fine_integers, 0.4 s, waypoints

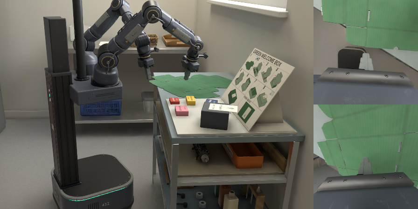R 497 -326 54, -1 34 -94, 1 -94 -34, 0. L 318 -195 47, 21 0 -98, 1 -100 0, 0. Base. Camera -595 -1858 554, 48 81 -34, 87 -50 2
49690,-32610,5447,-27965,-93,68,0,31825,-19479,4742,-31206,-125,-3327,0,0,0,0

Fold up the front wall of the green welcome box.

49610,-32489,4798,-27965,-92,69,119,31773,-19412,4865,-31207,-126,-3324,0,3,4,3
